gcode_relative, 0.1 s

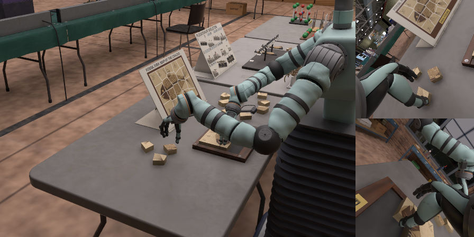R 359 201 53, 2 23 -97, -1 97 23, 63, tips 13 1 105, 18 77 106, 4 77 106. L 520 373 103, 1 -1 -100, -94 34 -1, 51, tips 13 -7 105, 18 -71 106, 3 -70 105. Base. Camera -55 1443 771, 41 -80 -44, -88 -47 2

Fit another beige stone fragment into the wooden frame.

T1 G91 G1 X0.0 Y-15.3 Z6.4 A-1.2 B-0.4 C1.8 S59.3
T1 M100 (thumb) 0.1 2.2 0.0
T1 M100 (index) 0.1 -1.3 0.0
T1 M100 (middle) 0.0 -1.1 0.0
T2 G91 G1 X0.0 Y0.0 Z0.0 A0.0 B0.0 C0.0 S51.6
